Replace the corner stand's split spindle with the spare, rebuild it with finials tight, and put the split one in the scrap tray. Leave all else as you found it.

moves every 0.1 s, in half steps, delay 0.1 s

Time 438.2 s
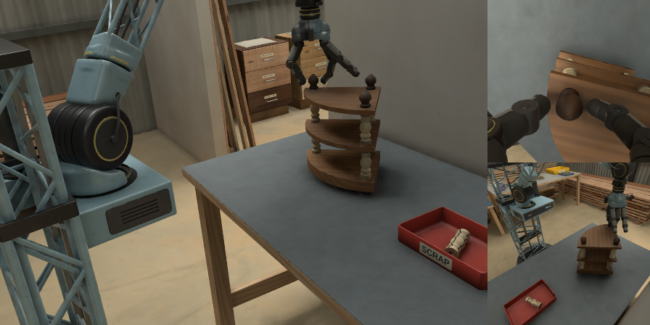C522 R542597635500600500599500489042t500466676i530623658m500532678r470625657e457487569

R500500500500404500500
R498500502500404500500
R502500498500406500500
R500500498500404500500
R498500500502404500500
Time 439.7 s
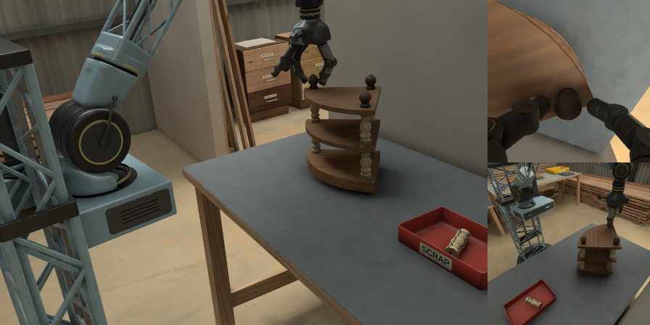C522 R542596635500600501425500566042t500466676i530623659m500532678r470625657e473486552

R500500500500408500500t500500501m500500501
R500500500500436500500t500501500m500499500
R500500500500470500500i500504497
Rm500499500
Ri500502498
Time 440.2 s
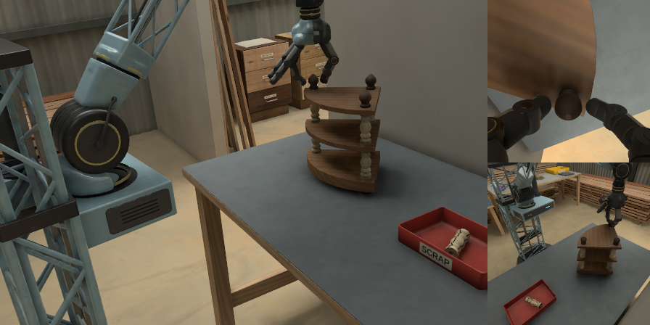C522 R542596635500600500400500501040t500467676i530623659m500530678r470625657e477487548

R500500500
Rt500503500m500498500
Rt500505500m500495500
hold
R500500500t500505500m500495500
Rt500505500m500495500
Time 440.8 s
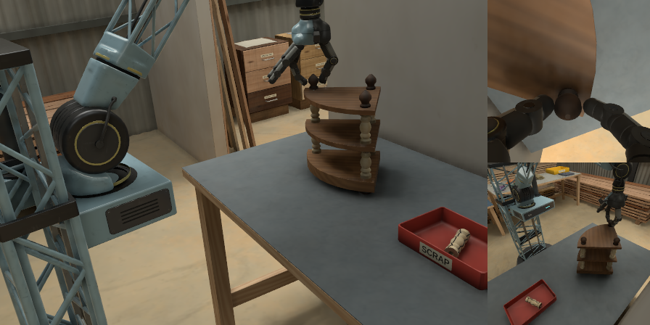C522 R542596635500600501400500501032t500471676i530625657m500527678r470625657e477487548

Rt500499500m500495500
R500500500500514500500t500504499i500499501m500494498r500499501
R500500500500548500500t500509497i500493506m500487495r500496504
R500500500500580500500t500514495m500481492r500492507
R500500500500596500500i500493506r500491507
